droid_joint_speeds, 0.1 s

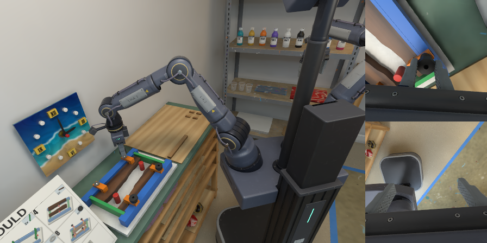R joints -19 -11 -16 100 -23 92 3, 312 -317 1136, 0 0 -100, 0 -100 0, 110. L joints 43 21 -44 77 13 67 14, 175 675 969, 0 0 -100, 99 16 0, 29. Torso joints 494. Base. Camera -591 507 1591, 82 -12 -56, -20 -98 -7

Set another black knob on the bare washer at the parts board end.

[0.00, 0.00, 0.00, 0.00, 0.00, 0.00, 0.00, 0.00, 0.01, 0.02, 0.01, 0.04, 0.01, -0.06, -0.01, 1.00, 0.000, 0.000, 0.000, 0.00]
